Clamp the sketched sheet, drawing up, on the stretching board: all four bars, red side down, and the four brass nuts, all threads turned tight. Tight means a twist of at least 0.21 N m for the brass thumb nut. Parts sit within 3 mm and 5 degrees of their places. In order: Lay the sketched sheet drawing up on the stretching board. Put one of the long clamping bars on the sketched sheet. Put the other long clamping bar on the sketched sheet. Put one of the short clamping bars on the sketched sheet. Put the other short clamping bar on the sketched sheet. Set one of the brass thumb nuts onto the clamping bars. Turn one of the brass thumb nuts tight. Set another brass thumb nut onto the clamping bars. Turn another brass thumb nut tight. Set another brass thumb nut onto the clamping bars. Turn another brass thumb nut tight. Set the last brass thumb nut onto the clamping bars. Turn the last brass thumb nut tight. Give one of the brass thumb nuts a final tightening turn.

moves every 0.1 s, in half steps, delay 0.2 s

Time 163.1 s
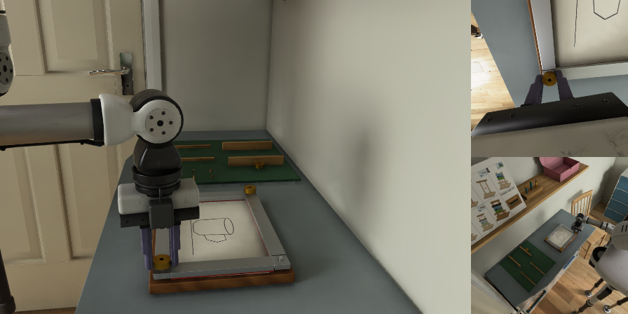C520 R477588377501600500600499505027e390530352

R499506498501620502500
R499506498501620502500e501516502
R497506499501618502500
R497504499501618502500
R497504499501620502500
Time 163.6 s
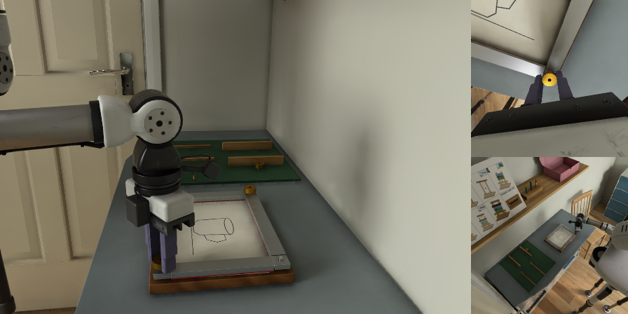C520 R477588377501600500550499413027e389533352

R498504501501620502500
R498504501501618504500e505518503
R498504501503618503500
R498504501503620501500
R498504501501620502500
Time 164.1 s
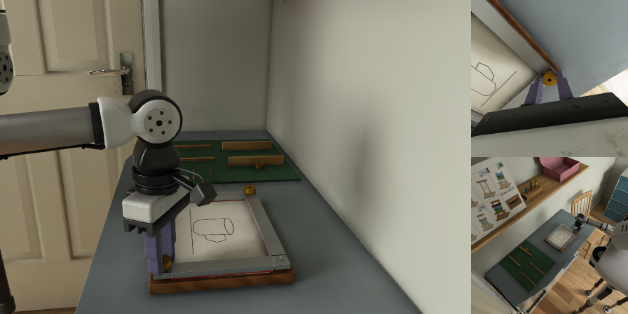C520 R477588377501600500446500416027e390536353

R498504501501618502500e501522504
R500504500501618502500
R500504500501618502500
R501506502501618502510
R501506502501620502509
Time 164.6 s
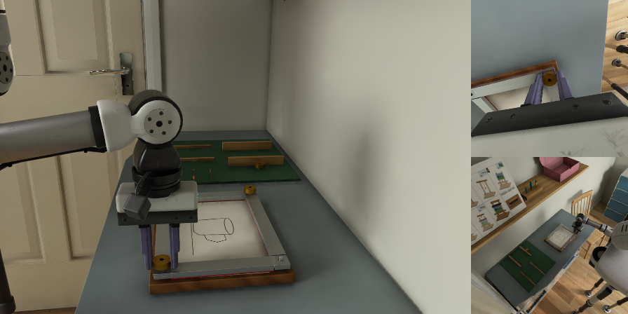C520 R477588377501600500401501510027e390540353

R501506502501604502500
R501504502500520500500
R500500500500430500500
R499498498500388500500e501486497
R500498500500382500500
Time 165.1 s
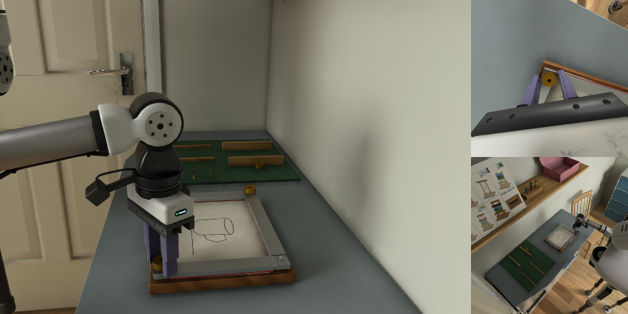C520 R477589377500600500424501565036e390541353

R500498500502380499500
R500498500502380499500
R500498500499380498500
R500498500499380498500e495490497
R500498500499380498500
